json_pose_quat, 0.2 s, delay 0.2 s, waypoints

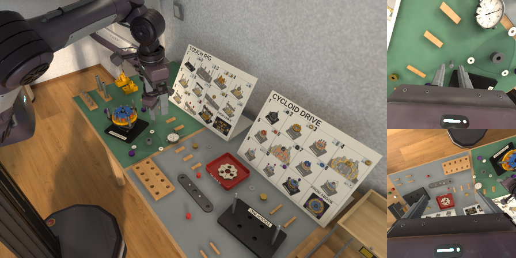R 485 -243 399, 0 0 -100, 0 100 0, 110. L 569 83 64, 0 1 -100, -72 -69 -1, 28. Base. Camera 297 -854 869, 33 65 -68, 89 -45 0
{"right": {"position": [0.485, -0.243, 0.399], "rotation": [0.001, 0.000, -1.000, -0.001], "gripper": 0.110}, "left": {"position": [0.569, 0.083, 0.064], "rotation": [0.004, -0.920, 0.391, 0.000], "gripper": 0.028}, "base": [0.000, 0.000, 0.000]}

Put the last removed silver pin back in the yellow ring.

{"right": {"rotation": [0.000, 0.000, -1.000, 0.000]}, "left": {"position": [0.570, 0.082, 0.050], "rotation": [0.004, -0.919, 0.393, 0.002]}, "base": [0.001, 0.000, 0.000]}
